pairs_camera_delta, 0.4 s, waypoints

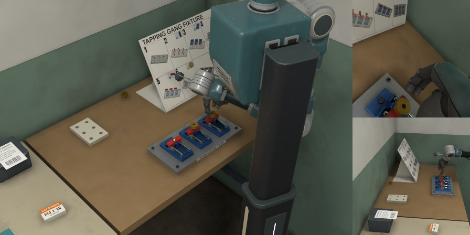R 133 -31 1741, 2 75 67, 55 -57 61, 38, tips 15 20 124, 24 73 125, 6 73 124, -10 42 61, -22 40 55. Base. Camera 1159, 0 -78 -62

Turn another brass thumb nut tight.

position x=-2 y=+3 z=+0 rotation rx=-0.1 ry=-4.6 rz=-3.7 grip=-3 thumb thumb_x=+0 thumb_y=+3 thumb_z=+0 index index_x=+0 index_y=+0 index_z=+0 middle middle_x=+0 middle_y=-2 middle_z=+0 ring ring_x=+0 ring_y=-2 ring_z=+5 little little_x=+0 little_y=-1 little_z=+4 | base forward=-1 left=+1 turn_left=+0.0
